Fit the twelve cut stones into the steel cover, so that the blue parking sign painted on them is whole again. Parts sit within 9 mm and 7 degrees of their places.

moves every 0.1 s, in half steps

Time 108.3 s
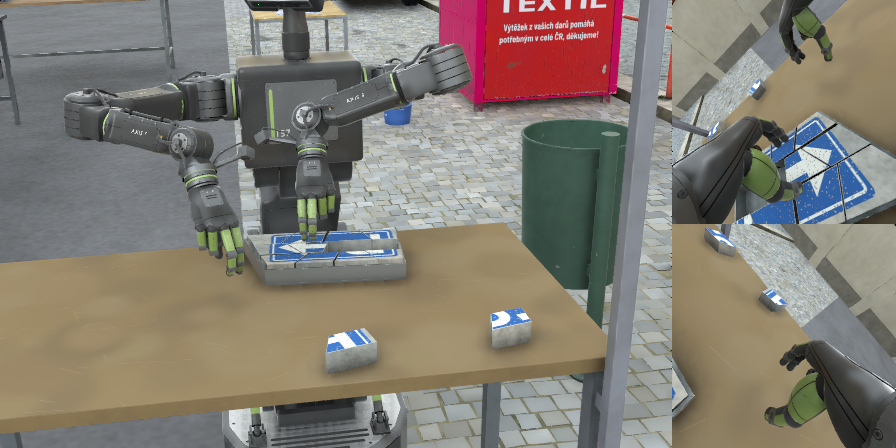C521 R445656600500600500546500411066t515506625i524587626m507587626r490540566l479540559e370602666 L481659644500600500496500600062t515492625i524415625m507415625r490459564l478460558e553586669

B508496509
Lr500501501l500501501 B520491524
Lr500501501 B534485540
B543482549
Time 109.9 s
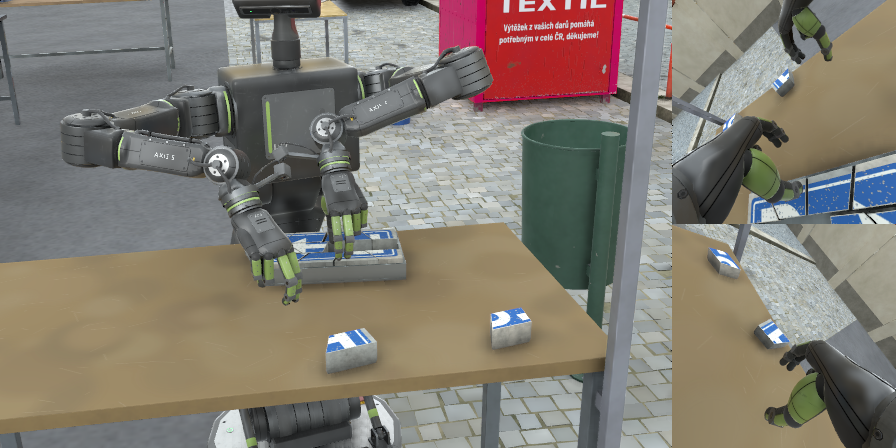C521 R470656570500600500564500423066t515506625i524587626m507587626r490540566l479540559e384602618 L496659620500600500475500597062t515492625i524415625m507415625r490460566l478461560e561586659

hold
Lt500502500i500499500m499498500
R508498497500502500500 L505498496i500498500
R516498490500504500500 L516496490
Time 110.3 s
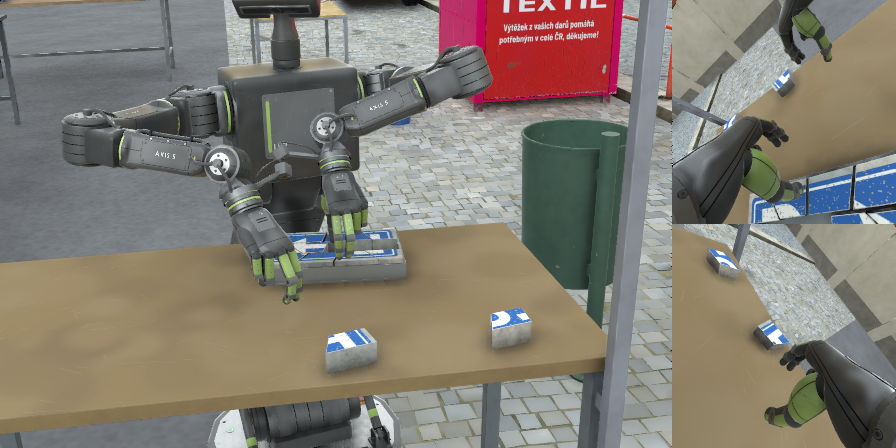C521 R471656570500600500563500422066t515506625i524587626m507587626r490540566l479540559e384602618 L496659620500600500475500597064t515493625i524414625m506413625r490460566l478461560e561586659

R539496477500510500500 L538490475500498500500m500499500
R563494460498518501500 L559486457
R589498445498526501500 L581484439500498500500
R601506437498530501500e628500468 L596484428500496500500e547502535
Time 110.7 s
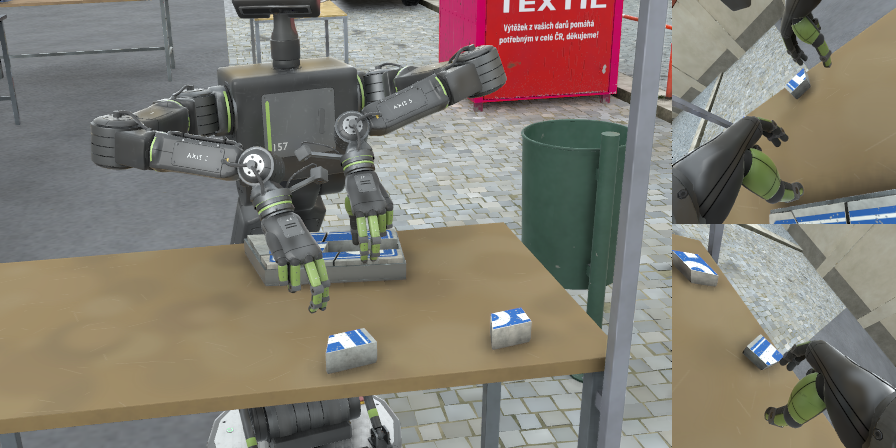C521 R486656560500600501551500414066t515506625i524587626m507587626r490540566l479540559e399602612 L510656609500600501473500596065t515493625i524413625m506413625r490460566l478461560e569587665

R594512439498526501500e625504477 L603486423e540504531
R574512450498522501500 L602488421498496501500e534512525
R545510470497514499500 L600492422498496501500e525516517
R521506487497508499500 L599498423500496500500e515520508
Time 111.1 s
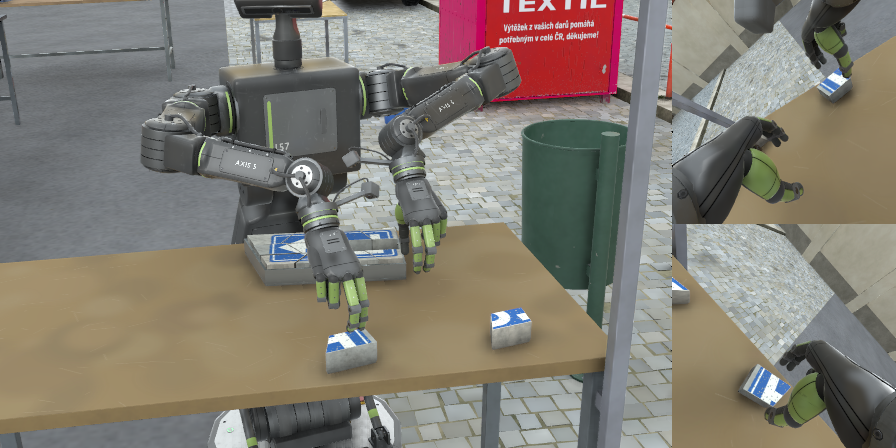C521 R500660551500600501539501408066t515506625i524587626m507587626r490540566l479540559e421604609 L533654591500600501471499596065t515493625i524413625m506413625r490460566l478461560e577588670

R504500494 L599500423499496498500e506522498
R500498500 L599506423497496499500e499528490
L600512420497496499500
L597516423
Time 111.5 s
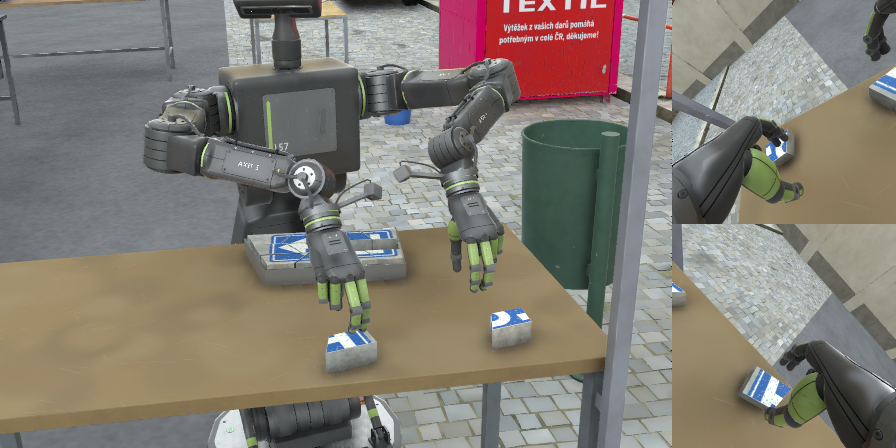C521 R501660550500600500538500407066t515506625i524587626m507587626r490540566l479540559e422604609 L555656574500600501468499595065t515493625i524413625m506413625r490460566l478461560e577594669

L583516434497498499500
L566514446
L539508466498498501500
L516504484
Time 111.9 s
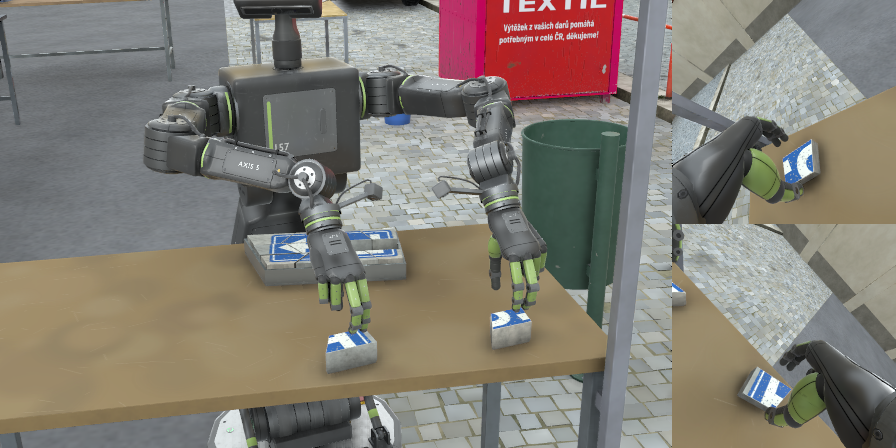C521 R501660550500600500538500407066t515506625i524587626m507587626r490540566l479540559e422604609 L568660564499600500467499594065t515493625i524413625m506413625r490460566l478461560e572602663

hold
L498498501499500498500
hold
hold
hold
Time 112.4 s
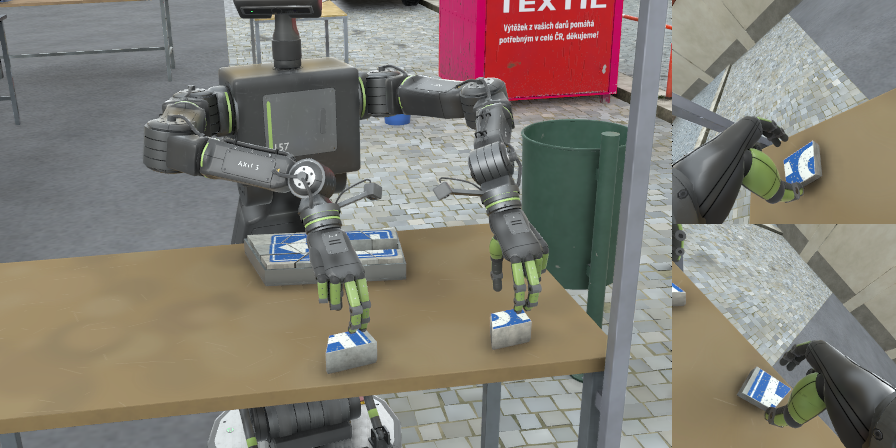C521 R501660550500600500538500407066t515506625i524587626m507587626r490540566l479540559e422604609 L568660564500600500467500594065t515493625i524413625m506413625r490460566l478461560e572602663

hold
R499498503 L497498503
R496498501 L495498504
hold
hold
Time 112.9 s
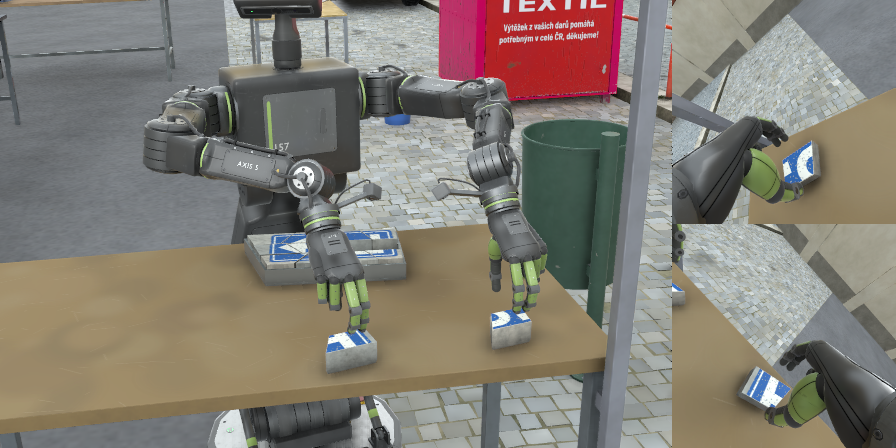C521 R500660550500600500538500407066t515506625i524587626m507587626r490540566l479540559e422604609 L567660564500600500467500594065t515493625i524413625m506413625r490460566l478461560e572602663

L499496503
hold
L499500503
L499508503
L501520504
L501534504500498500500e494516494
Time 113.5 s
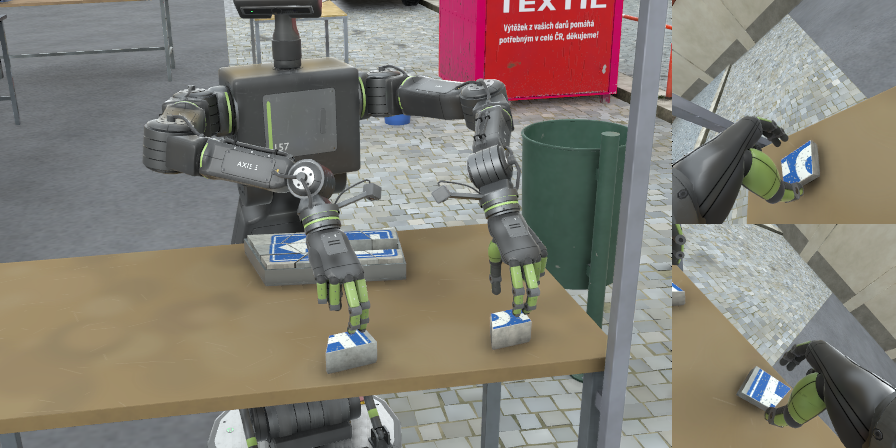C521 R500660550500600500538500407066t515506625i524587626m507587626r490540566l479540559e422604609 L568662564500600500467500594065t515493625i524413625m506413625r490460566l478461560e572604662

L503540503e491516492
L501536502
L499526504t500489500i500512500m500512500
L497512503
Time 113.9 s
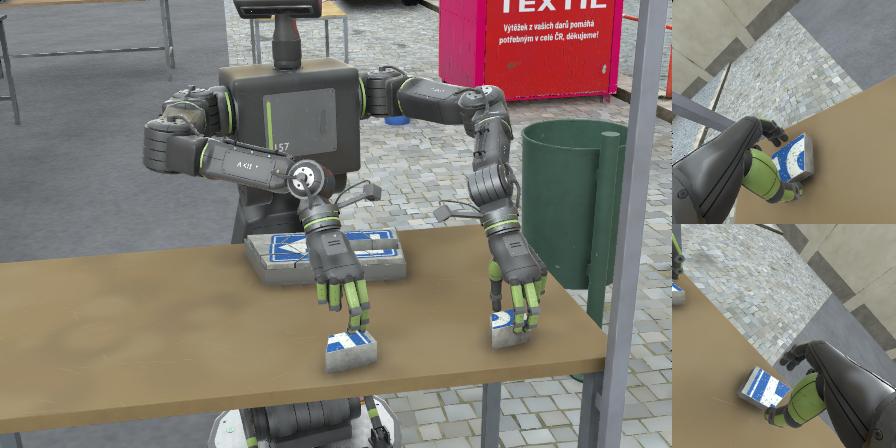C521 R500660550500600500538500407066t515506625i524587626m507587626r490540566l479540559e422604609 L568670564500600500466500594062t515492625i524415626m506415625r490460566l478461560e571606662

L499504503t500490500i500512500m500512500
Lt499500500i500501500m500501500
Lt500490498i499504499m500504498r500500499l501499499
Lt501478496i499509498m500508497r500500497l501500497
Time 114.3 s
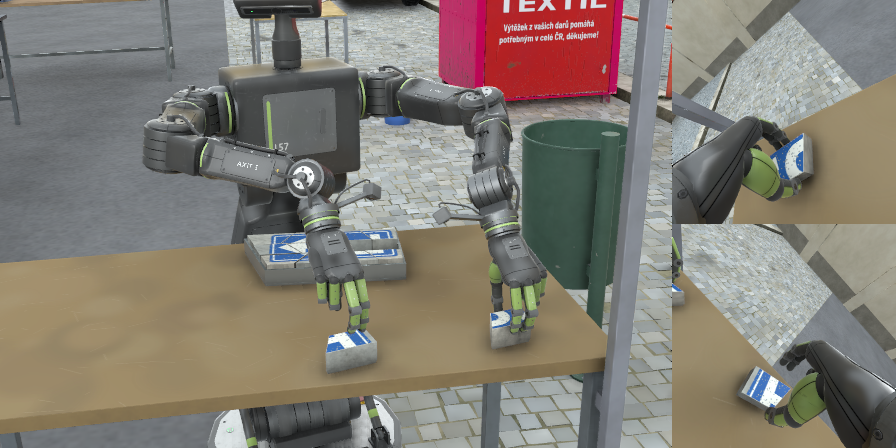C521 R500660550500600500538500407066t515506625i524587626m507587626r490540566l479540559e422604609 L568671564500600500466500594049t515487625i524423626m506423625r490460566l479461559e571607662

Lt502471493i498513497m500513496
Lr500500497l501500497
Lt503471493i498515497m499515496r500500497l501500497
hold
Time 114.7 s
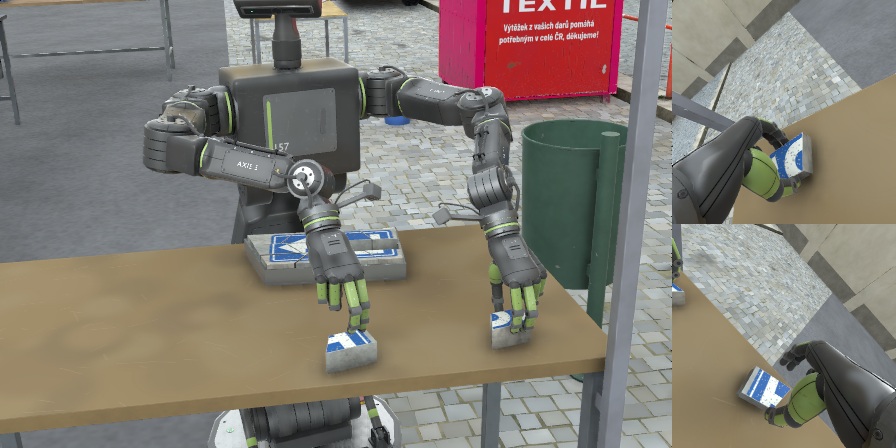C521 R500660550500600500538500407066t515506625i524587626m507587626r490540566l479540559e422604609 L568671564500600500466500594046t515484624i523423625m506423625r491460561l480461555e571607662

Lr500500497l500500498
L499492503r500500497l500500498
L497484503
L494466508500506500500
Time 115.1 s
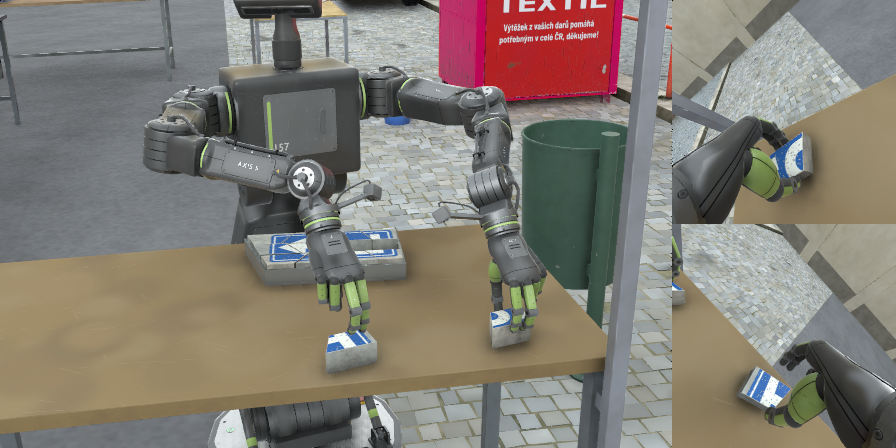C521 R500660550500600500538500407066t515506625i524587626m507587626r490540566l479540559e422604609 L568670564500600501466500594046t516484624i523423625m505423625r491460558l479461553e571607662

L489442516498516501500t501471493r499499499l500499499
L478430528498532501500
L464434544500548500500
L455452553500560500500r500499499l500499499
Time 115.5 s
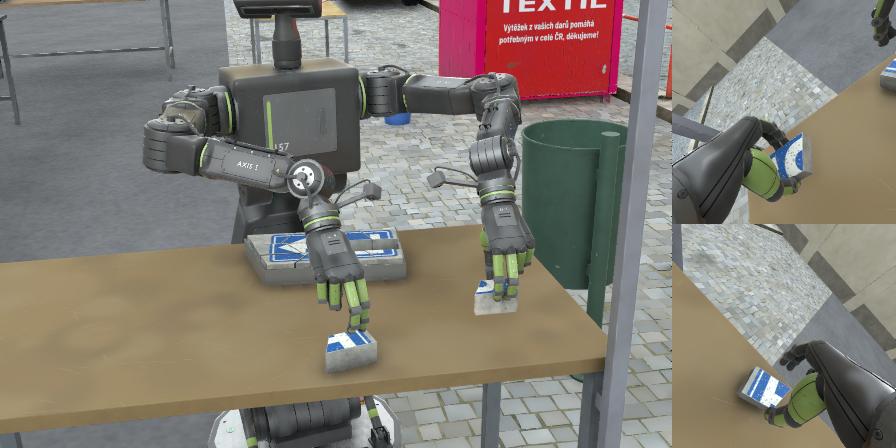C521 R500660550500600500538500407066t515506625i524587626m507587626r490540566l479540559e422604609 L562657571501600500493500600046t515484624i523423625m505423625r490460558l479460552e578601668

L452474558501568502500e535502537
L448492560501572502500
L448496560501572502500r500499499l500499499
L446496560501572502500
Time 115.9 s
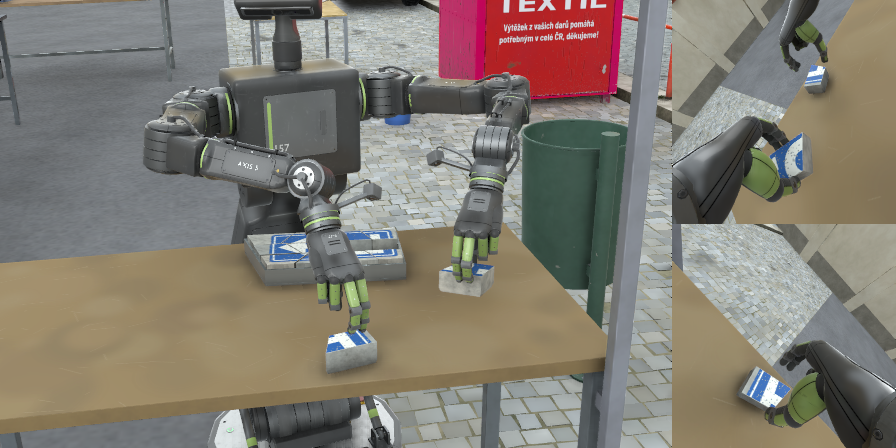C521 R500660550500600500538500407066t515506625i524587626m507587626r490540566l479540559e422604609 L552655583500600500544500590046t515484624i523423625m505423625r490459556l478459551e585603676

R499498503 L447496562501572502500
L447496562503572501500t501471493r499498499e504522505
L448496560503570501500e496514495
L446498560501570502500e494516489
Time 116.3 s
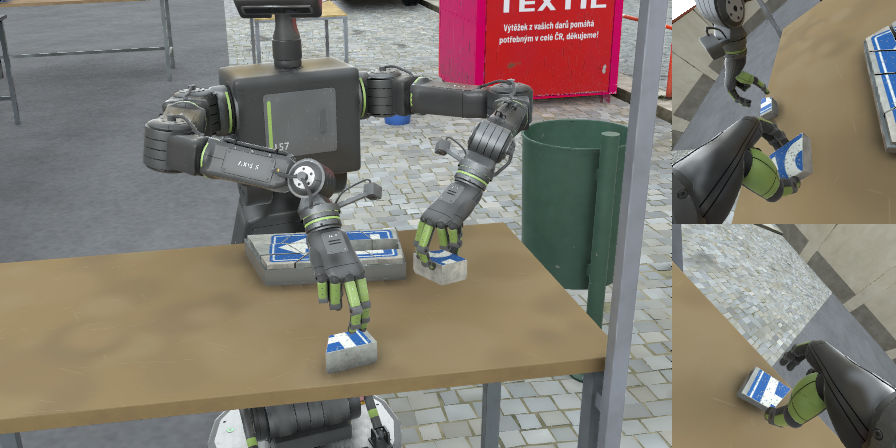C521 R501660550500600500538500407066t515506625i524587626m507587626r490540566l479540559e422604609 L541655595501600500583500556046t515484624i523423625m505423625r490457556l478458551e587607678

L446500560501572502500e489520485
L448496560501572502500e485514482
L446496560503572501500e482508479
L447496562502572499500
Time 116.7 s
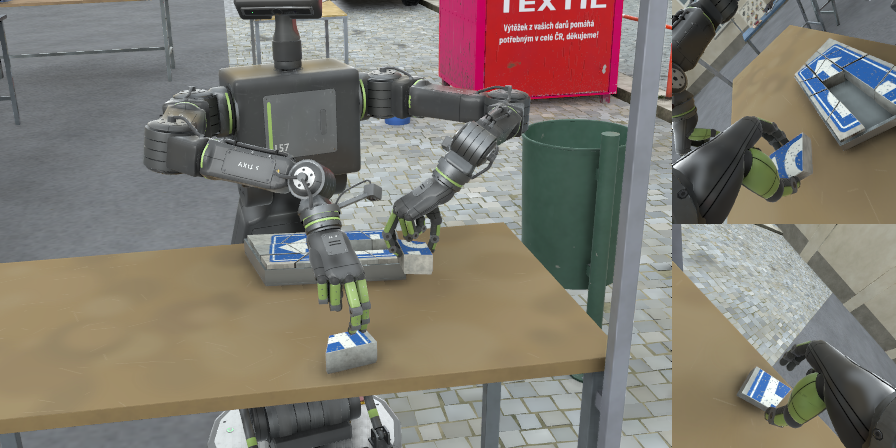C521 R501660550500600500538500407066t515506625i524587626m507587626r490540566l479540559e422604609 L530656608500600500600500505046t515484624i523423625m505423625r489457556l478458551e585610675

L449496561502570499500
L448494560501570502500
L446498560503570501500e468502467
L448498560502570499500
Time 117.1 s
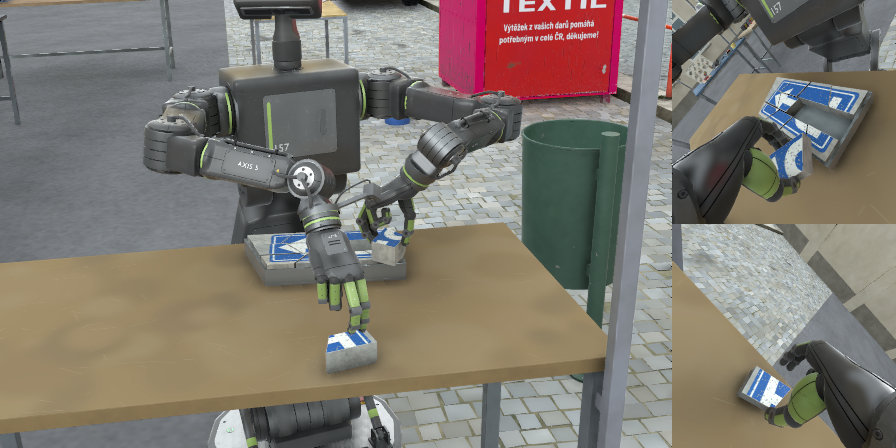C521 R500660550500600500538500407066t515506625i524587626m507587626r490540566l479540559e422604609 L519655621500600500589500454046t515484624i523423625m505423625r489457556l478458551e580612669

L448496560500570500500
L451496561501570502500
L451494561502570499500e459498467
L451498561502570499500e452496463
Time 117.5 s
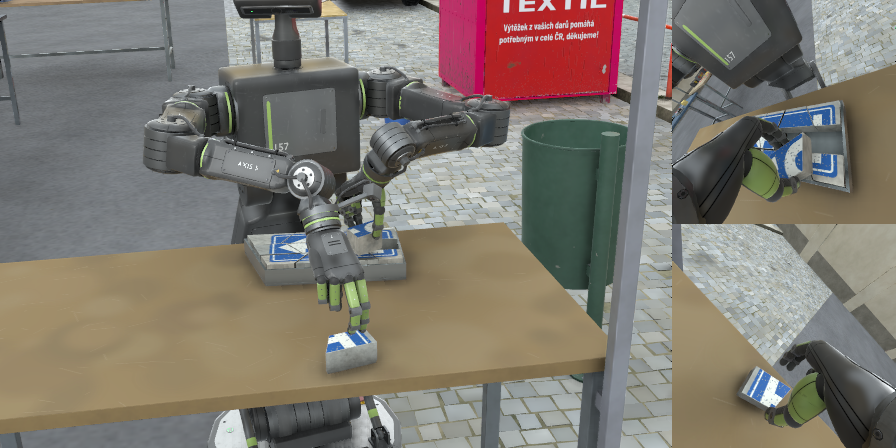C521 R500660550500600500538500407066t515506625i524587626m507587626r490540566l479540559e422604609 L508655633500600500554500416046t515484624i523423625m505423625r489457556l478458551e572612663

L450500559500570500500e453500467
L455504553501564502500e454502471
L461506547500554500500e460488475
L473504534500538500500e468478481
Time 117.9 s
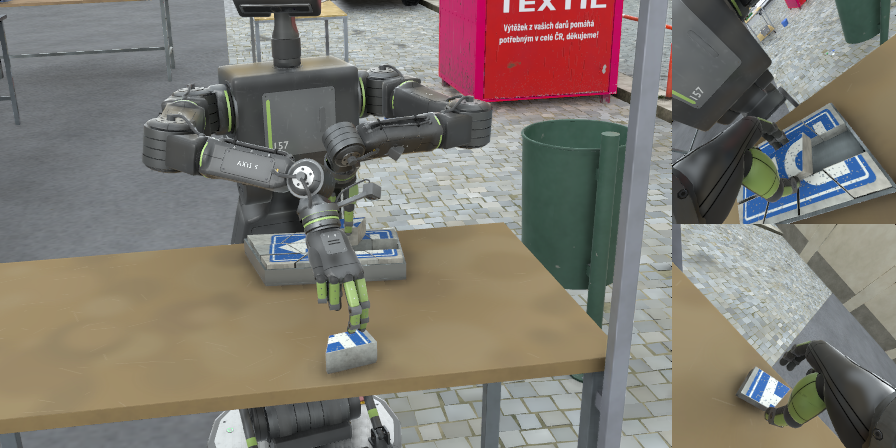C521 R500660550500600500538500407066t515506625i524587626m507587626r490540566l479540559e422604609 L499657644500600499512499401046t515484624i523423625m505423625r489457556l478458551e562611656

L485504520502520499500e482488489
L495498510500508500500
L499498504500502500500
hold
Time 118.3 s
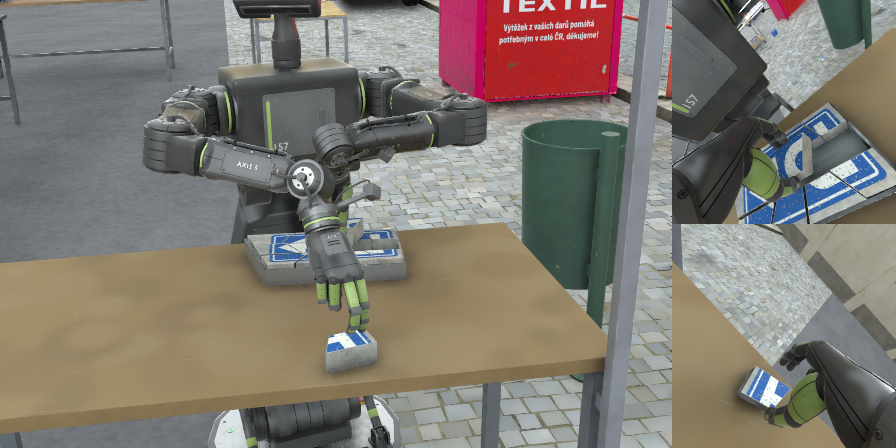C521 R500660550500600500538500407066t515506625i524587626m507587626r490540566l479540559e422604609 L498658645500600500506500400046t515484624i523423625m505423625r489457556l478458551e560609655

hold
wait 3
L503496501
hold
hold
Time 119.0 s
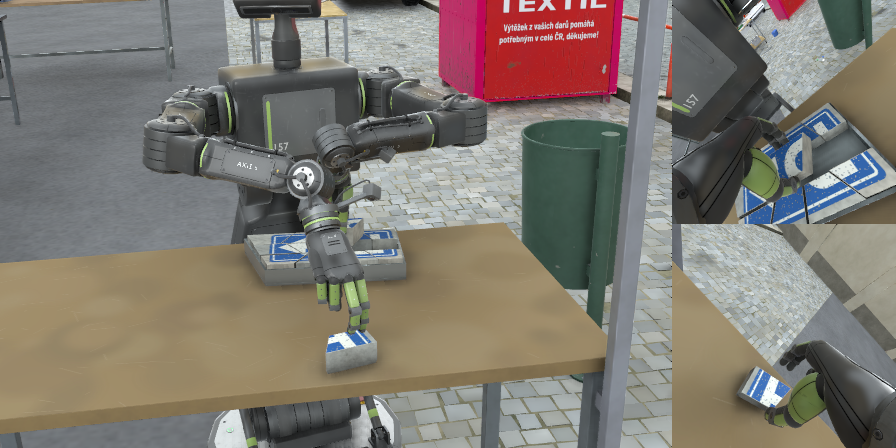C521 R500660550500600500538500407066t515506625i524587626m507587626r490540566l479540559e422604609 L498658645500600500506500400046t515484624i523423625m505423625r489457556l478458551e560609655

hold
R501504504 L501498504499502503500
R503514503 L504502505500502506500
R504528505 L506510504500502506500
R504540505 L505516503500502506500
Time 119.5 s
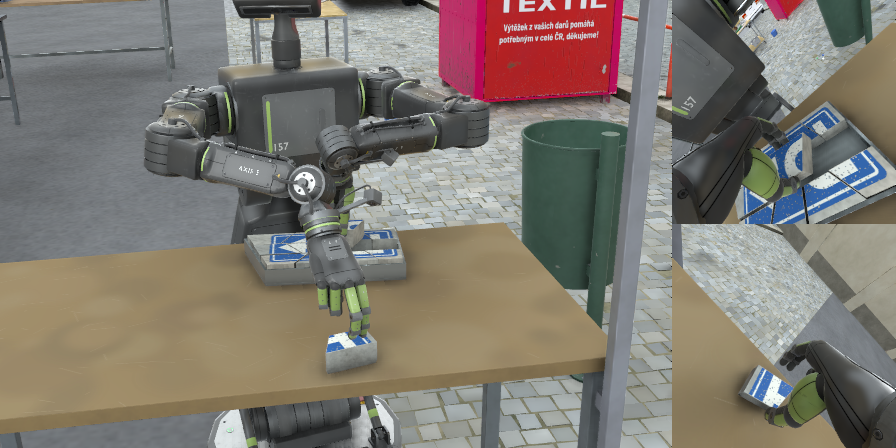C521 R501663550500600500538500407066t515506625i524587626m507587626r490540566l479540559e423606609 L499659645497600500505500400046t515484624i523423625m505423625r489457556l478458551e561611656

R504542505 L501522502
R501534502t500505500i500495500m500494500 L499524503
R499520503t500511500i500489500m500488500 L499522503
R499510503t500511500i500489500m500488500 L499516503
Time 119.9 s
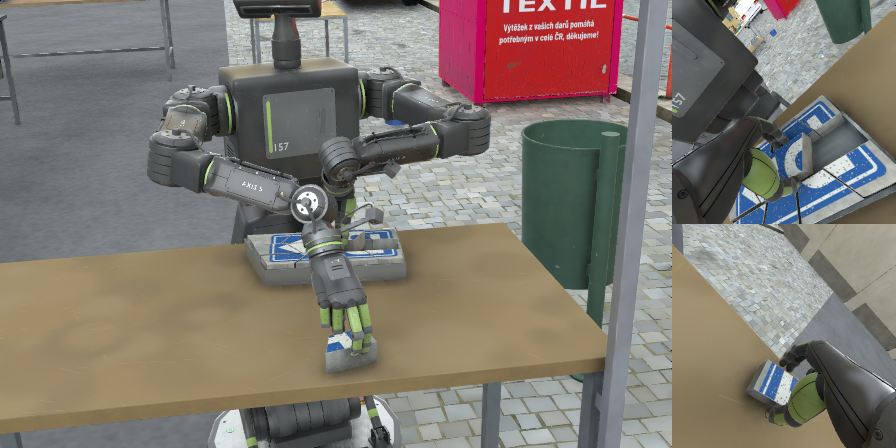C521 R501671550500600500538500407057t515510625i524583626m507581626r490540566l479540559e424610609 L499665645495600500504501400046t515484624i523423625m505423625r489457556l478458551e562614656

Rt500511500i500489500m500494500 L499510503
Rt500499500i500499500m500499500 L499504503
Rt501510499i499496499m499494498r500500499
Rt502521496i499491498m499489496r500500497l500500497 L501498502
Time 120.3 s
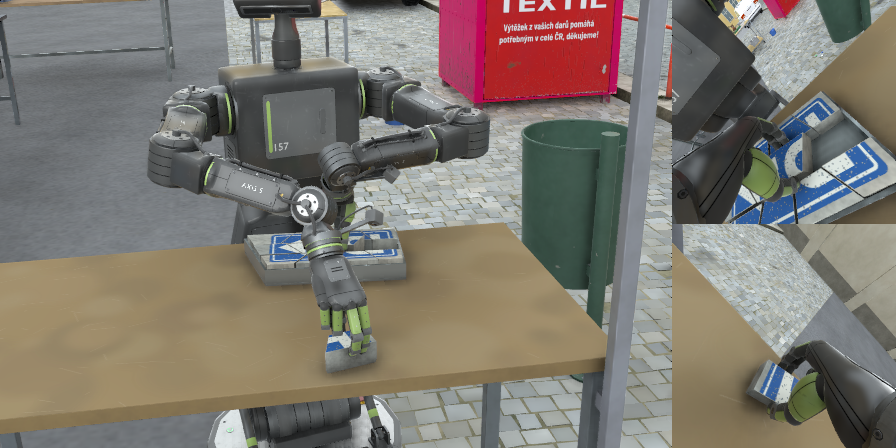C521 R501671550500600500538500407049t515513625i524577626m507577626r490540566l479540559e424610609 L498667645495600500504500400046t515484624i523423625m505423625r489457556l478458551e561616656

Rt502530493i498486497m499485495
Rm500486496r500500497
Rt502530493i499484497m500484496r500500497l501501498
Rl501501498
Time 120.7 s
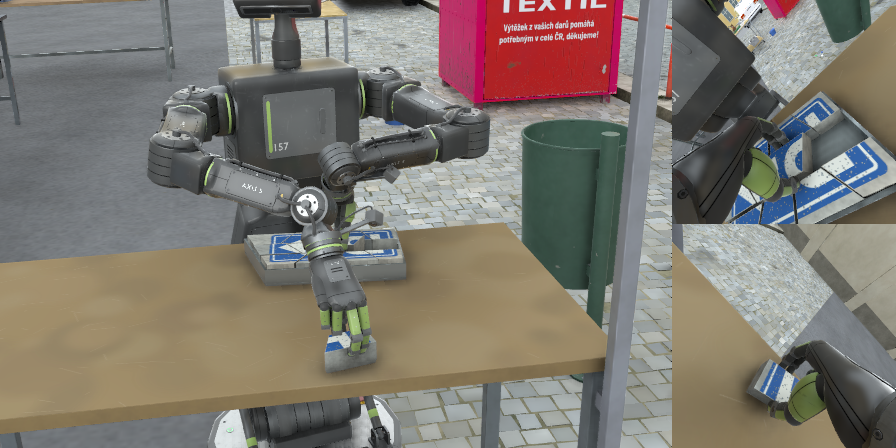C521 R501672550500600500538500407046t515515624i523577625m506576625r490540562l479540556e424610609 L498667645495600500504500400046t515484624i523423625m505423625r489457556l478458551e562616656

Rr500500497l500501498 Lt501478496i500512499m500511498
Lt500493499i500504499m500504499
Rt501530493i498485497r500501497l500500498 Lt500501500i500499500m500499500
Lt500503500i499497500m500497500
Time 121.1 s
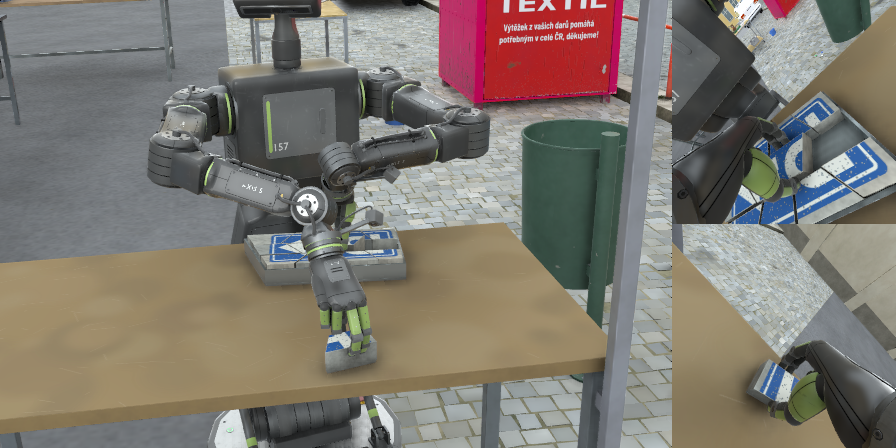C521 R501672550500600500538500407046t515515625i524576625m507576625r490540559l479541554e424610609 L498667645495600500504500400048t514486624i524422625m506422625r489457556l478458551e562616656

Rr500501498l500501498 L501494502t500505500i499495500m500495500
L501488502t500508500i500492500m500492500r500502504l501502504
Rr499501499 L504478499t500506500i501494500m500495500l500501503
L518460490t501504500i501495500m500495500r500502507l501502506e507470502
